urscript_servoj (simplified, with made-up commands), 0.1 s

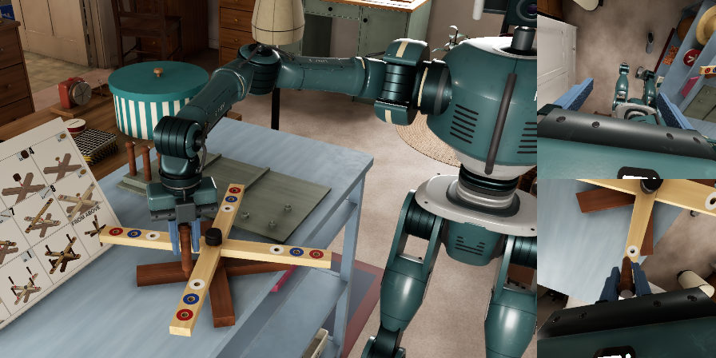R joints 105 52 -112 61 -77 86 -35, 552 -441 1022, 0 0 -100, -67 74 0, 23. L joints 152 41 -110 109 140 -98 64, 316 157 1264, 0 0 -100, 0 -100 0, 110. Torso joints 427. Base. Camera 1187 18 1604, -78 -37 -50, -44 90 2
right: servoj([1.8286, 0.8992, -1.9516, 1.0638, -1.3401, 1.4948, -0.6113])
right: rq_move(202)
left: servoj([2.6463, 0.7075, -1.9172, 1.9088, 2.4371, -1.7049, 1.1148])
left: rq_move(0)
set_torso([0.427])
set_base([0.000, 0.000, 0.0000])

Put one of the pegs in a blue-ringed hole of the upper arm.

right: servoj([1.8044, 0.8878, -1.9504, 1.0581, -1.3433, 1.4679, -0.6065])
right: rq_move(252)
left: servoj([2.6462, 0.7088, -1.9172, 1.9093, 2.4374, -1.7050, 1.1147])
set_base([0.000, 0.000, -0.0001])
